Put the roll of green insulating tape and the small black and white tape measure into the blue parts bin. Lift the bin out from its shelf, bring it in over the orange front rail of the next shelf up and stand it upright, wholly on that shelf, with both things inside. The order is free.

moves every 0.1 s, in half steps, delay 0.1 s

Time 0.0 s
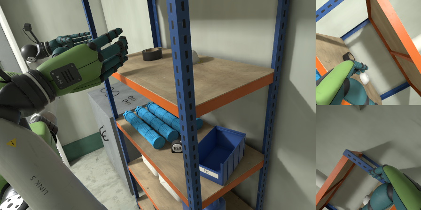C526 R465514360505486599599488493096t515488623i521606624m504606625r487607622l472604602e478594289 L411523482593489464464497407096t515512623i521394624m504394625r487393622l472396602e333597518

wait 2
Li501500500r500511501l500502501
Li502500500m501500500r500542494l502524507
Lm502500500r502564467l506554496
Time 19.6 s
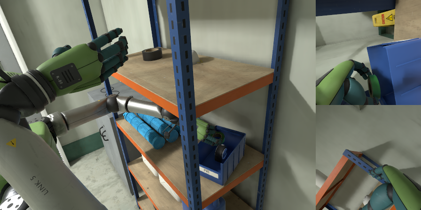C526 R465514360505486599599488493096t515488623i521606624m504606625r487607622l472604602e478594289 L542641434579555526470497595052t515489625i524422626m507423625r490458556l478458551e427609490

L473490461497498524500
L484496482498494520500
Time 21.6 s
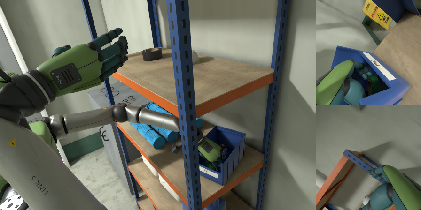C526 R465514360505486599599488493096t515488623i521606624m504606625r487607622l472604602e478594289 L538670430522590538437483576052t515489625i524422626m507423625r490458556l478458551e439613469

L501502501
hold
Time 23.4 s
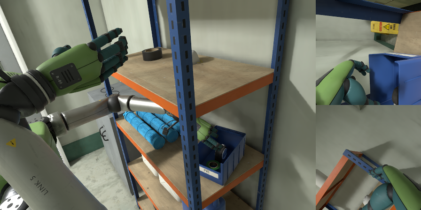C526 R465514360505486599599488493096t515488623i521606624m504606625r487607622l472604602e478594289 L540640431569568524470496595076t515499625i524408626m507408625r490460565l478461557e431607485

L503492497494518468500l500500502
L503510503489514468500l500500502
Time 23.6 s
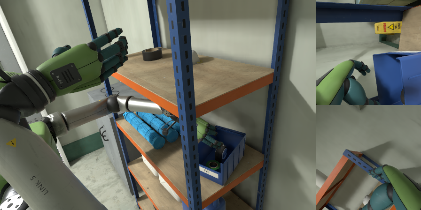C526 R465514360505486599599488493096t515488623i521606624m504606625r487607622l472604602e478594289 L540637430578560518476501597076t515499625i524408626m507408625r490460566l479461558e428609488

L499518510485510472500
L484494532486500492500
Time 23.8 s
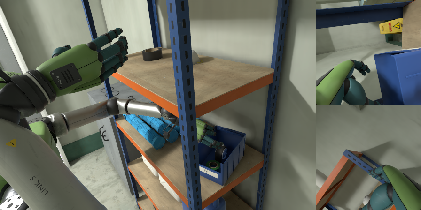C526 R465514360505486599599488493096t515488623i521606624m504606625r487607622l472604602e478594289 L541638430585551512482508598076t515499625i524408626m507408625r490460566l478461559e426613491

L471468552489490515500
L470482562485482525500
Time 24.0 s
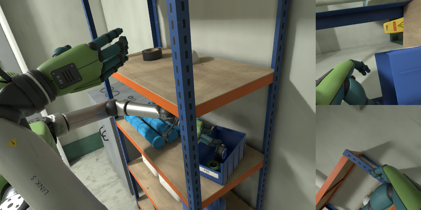C526 R465514360505486599599488493096t515488623i521606624m504606625r487607622l472604602e478594289 L539636434585551510481513597076t515499625i524408626m507408625r490460566l479461560e423617494

L477514563483480525500
L488530546482482519500e481500518
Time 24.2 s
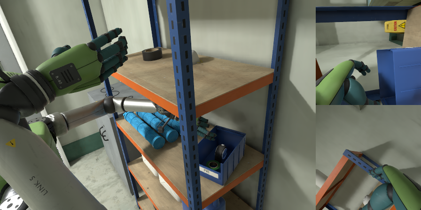C526 R465514360505486599599488493096t515488623i521606624m504606625r487607622l472604602e478594289 L535636441579560513472516595076t515499625i524408626m507408625r490460566l479461560e419614498

L493526529486484515500
L496514513493492507500
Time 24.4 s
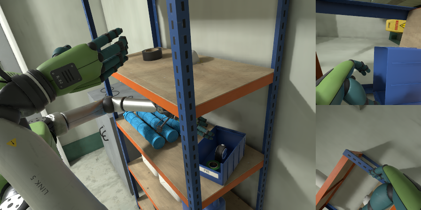C526 R465514360505486599599488493096t515488623i521606624m504606625r487607622l472604602e478594289 L534639446574565514465520591076t515499625i524408626m507408625r490460566l479461560e417614500

L500506503497498503500
hold
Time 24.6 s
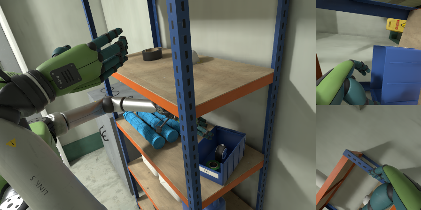C526 R465514360505486599599488493096t515488623i521606624m504606625r487607622l472604602e478594289 L534641447573567514463521590076t515499625i524408626m507408625r490460566l479461560e416614500

L501500499
hold
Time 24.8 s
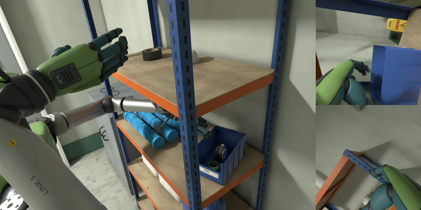C526 R465514360505486599599488493096t515488623i521606624m504606625r487607622l472604602e478594289 L534641447572568514462521590076t515499625i524408626m507408625r490460566l479461560e417615500

Lt500501500i499498500m500499500r500501501
Lt500505500i498493500m499495500r500502512l501502505
Lt500510499i498492500m498491500r499492537l501500525
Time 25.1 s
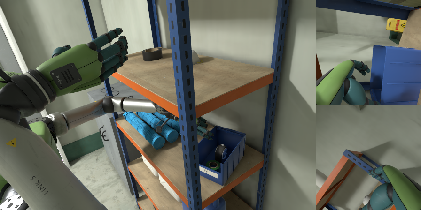C526 R465514360505486599599488493096t515488623i521606624m504606625r487607622l472604602e478594289 L534641447572568514462521590077t515499625i524407626m507407625r490460567l479461560e417615500

Lt500511498i498492499m498488500r496459553l497476546
Lt500508499i499494499m498491500r498432541l492441539
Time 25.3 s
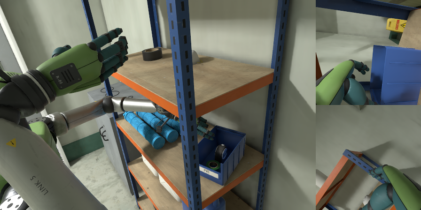C526 R465514360505486599599488493096t515488623i521606624m504606625r487607622l472604602e478594289 L534641447572567514462521590090t515506624i522400626m505401625r489459592l480464576e417615500

Lt500505499i499495499l492437517
Lr500474501l497462498
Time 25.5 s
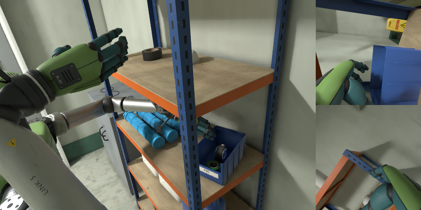C526 R465514360505486599599488493096t515488623i521606624m504606625r487607622l472604602e478594289 L534641447572567514462521590096t515512623i521396625m504395625r487411624l474424610e417615500

Lm500499500r500491498l500484494
L499502501t500497501i500503501m500503500r500500499l501507503
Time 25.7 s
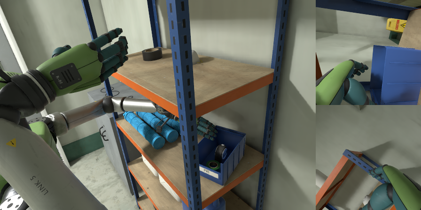C526 R465514360505486599599488493096t515488623i521606624m504606625r487607622l472604602e478594289 L534641447572567514462521590096t515512623i521395624m504394625r488397623l472401605e417615500

L499510504496496504500t500492502i500508501m500508500r500505499l500504502
L499522510492492509500t500489502i500512501m500512500r500511500l500505503
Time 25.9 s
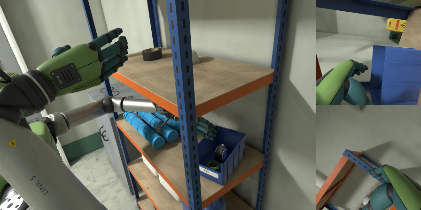C526 R465514360505486599599488493096t515488623i521606624m504606625r487607622l472604602e478594289 L534641447572568514462521590096t515511623i521397625m504396625r487396622l472403606e417615500

L500536511486488512500t500488501m500512500r500511500l500505502
L502546510481486512500t500490500m500512500r500512500l500509502
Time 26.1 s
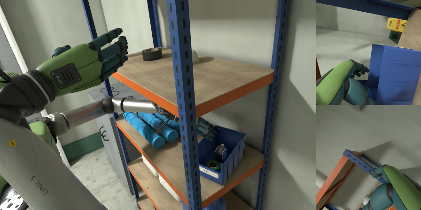C526 R465514360505486599599488493096t515488623i521606624m504606625r487607622l472604602e478594289 L533644448569571514458523588083t515503625i521406627m504404625r487404622l472404607e416615500

L502550507476488511500t500492499i500506499m500512500r500511500l500512502
L502550504476490511500t500491499i500509499m500512500r500511500l500511500
